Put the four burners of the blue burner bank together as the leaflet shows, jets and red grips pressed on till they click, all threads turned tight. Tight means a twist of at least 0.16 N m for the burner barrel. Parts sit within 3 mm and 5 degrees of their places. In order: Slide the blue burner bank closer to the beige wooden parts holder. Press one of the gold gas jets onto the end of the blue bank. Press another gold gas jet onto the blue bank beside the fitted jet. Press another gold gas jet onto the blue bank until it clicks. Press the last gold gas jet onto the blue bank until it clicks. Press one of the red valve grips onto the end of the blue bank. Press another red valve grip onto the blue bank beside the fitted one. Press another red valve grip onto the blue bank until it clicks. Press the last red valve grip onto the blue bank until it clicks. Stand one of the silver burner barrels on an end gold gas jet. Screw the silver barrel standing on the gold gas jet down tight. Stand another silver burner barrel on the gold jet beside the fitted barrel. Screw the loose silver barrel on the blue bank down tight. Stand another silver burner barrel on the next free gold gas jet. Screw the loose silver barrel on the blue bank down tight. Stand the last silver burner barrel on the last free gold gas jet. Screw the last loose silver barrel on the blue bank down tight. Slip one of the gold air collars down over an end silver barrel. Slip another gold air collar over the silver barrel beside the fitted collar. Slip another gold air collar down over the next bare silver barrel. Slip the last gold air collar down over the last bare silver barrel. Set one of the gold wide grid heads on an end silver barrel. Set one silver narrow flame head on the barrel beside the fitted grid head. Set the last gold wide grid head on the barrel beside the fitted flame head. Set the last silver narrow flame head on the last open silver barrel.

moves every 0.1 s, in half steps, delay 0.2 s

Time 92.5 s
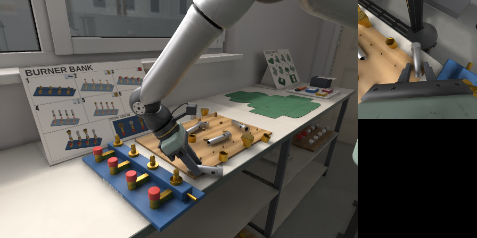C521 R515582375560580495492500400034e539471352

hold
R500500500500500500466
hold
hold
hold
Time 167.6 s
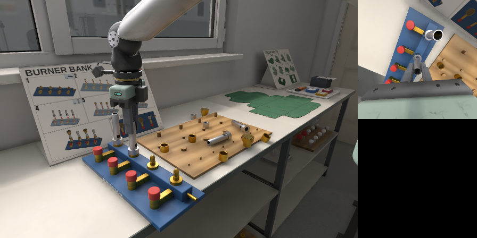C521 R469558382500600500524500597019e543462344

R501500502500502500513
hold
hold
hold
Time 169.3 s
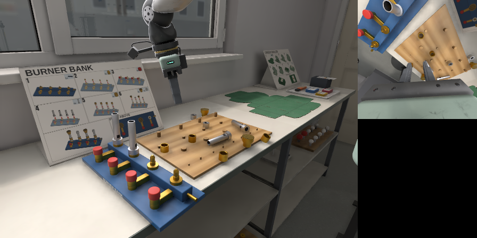C521 R506542402525597506479500598029e555443350

R598538557508464479500
R591552552509466482500
R571574542508472485500
R547588529506480490500
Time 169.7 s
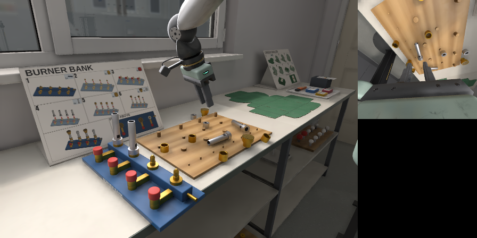C521 R528550414537591520452500588029e556442351

R523586516504490494500
R508572503
R500552500
R500532500
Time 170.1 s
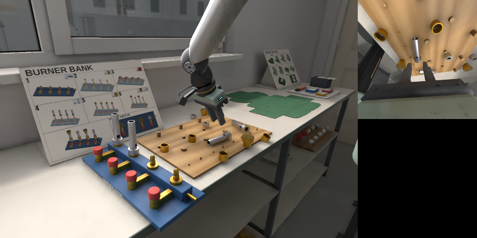C521 R535568418540588526444500583029e549452352

R500514500
hold
hold
R500500500
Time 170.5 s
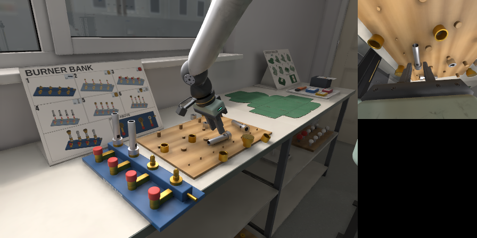C521 R535573418539588526445500583029e547455353

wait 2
R500514500
R502528499e494512510
R502534499
R500534500
R500530500
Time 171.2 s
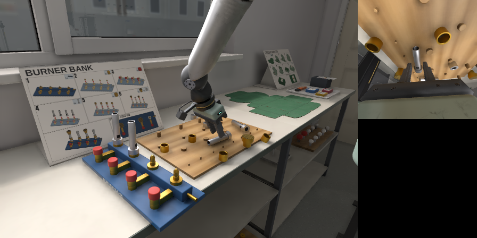C521 R535578418539588526445500583029e546457354

R500520500
R500510500
hold
hold
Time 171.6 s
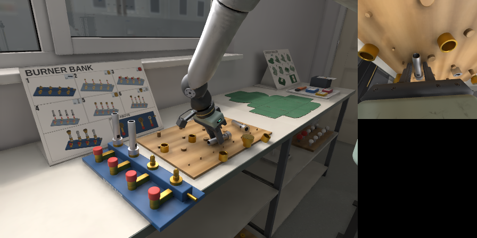C521 R535583418539588526445500583029e544461355

hold
hold
R500500500500500500471
hold
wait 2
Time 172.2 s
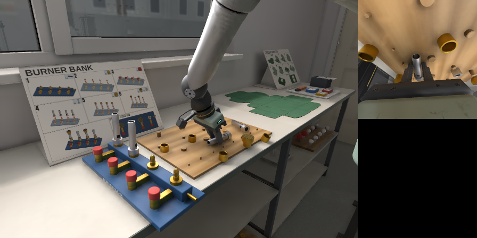C521 R535583418539588526445500583019e544461355

R500490500
R500476500
R489452492495496509500
R472424478487490519500
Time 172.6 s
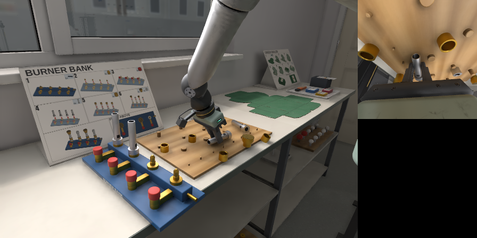C521 R535580418539588526445500583019e545459355

R456416459476484529500
R437430441464478541500
R424444432456474547500
R421454427454474548500
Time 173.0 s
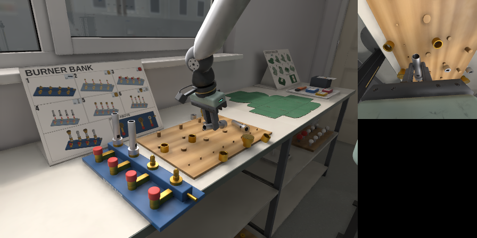C521 R525564410516598513435501576019e559439360

R422464424451474546500
R422470424445472544500
R424474423443472543500e533528606
R426478422441472539500e517550605
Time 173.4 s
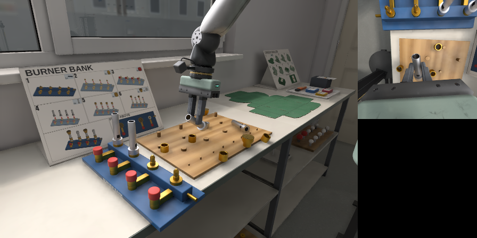C521 R508556393483595475420501560019e573434378

R427480422439474535500e498572598
R431484424438474532500e483592590
R439488432442476527500e475602574
R449492444450480521500
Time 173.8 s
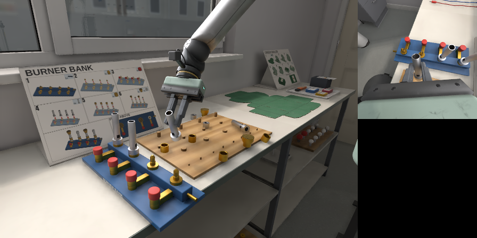C521 R493551376470568433409501542019e573448398

R465500459463486515500
R481510478479492508500
R491512491490496502500
hold
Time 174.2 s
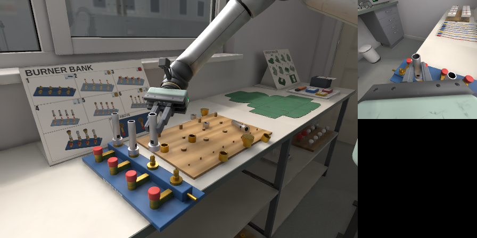C521 R485551367472543414405500531019e567465406

hold
hold
R500500500
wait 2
R500502500
R502508499
R502514499
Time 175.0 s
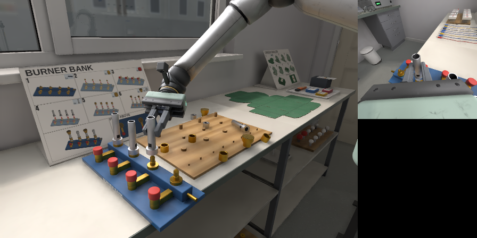C521 R484552367473542413405500530019e567467407

R500518500
R498520501
R500520500
R500516500
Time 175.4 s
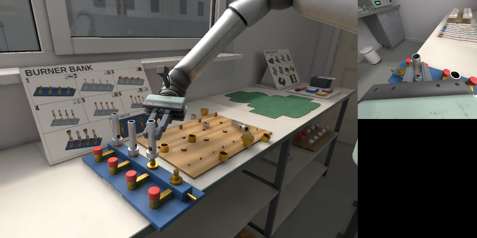C521 R484555367473542413405500530019e566470407

R500512500
hold
hold
hold
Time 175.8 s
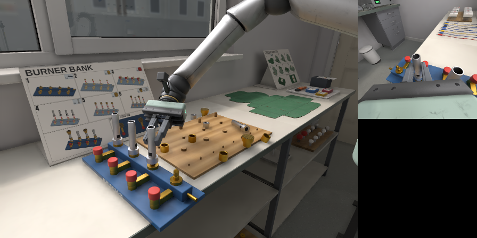C521 R484559366473542413405501530019e565472407

R501500502501500502513
hold
hold
hold
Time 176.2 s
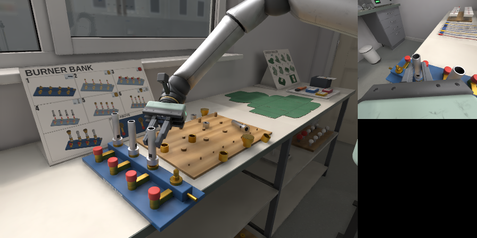C521 R484559367473542413405500530032e565472408

R500500500504494498500
R501498502531462494500
R502494504559428494500
R501492502574416502500
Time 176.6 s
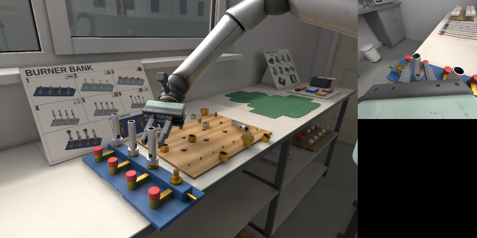C521 R485559367484550415402499518032e561470403

R501492506577412512500
R501490506574412525500
R497492504568412536500
R499494503560412547500e526410424
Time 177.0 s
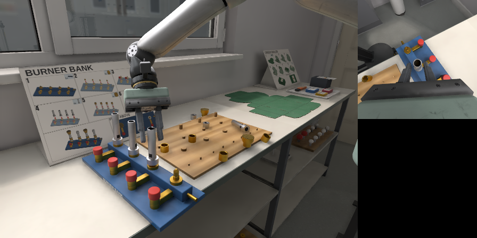C521 R485557368520589459412498453032e551460378

R500496500548408550500
R501496497523398535500
R499498498506390513500
R497500504501386502500
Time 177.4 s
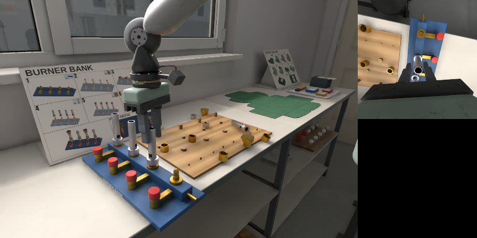C521 R485556368501600499466500406032e557444367

R500500500500384500500
R500500500500384500500e507514543
R500500500500386500500
R502500499500386500500
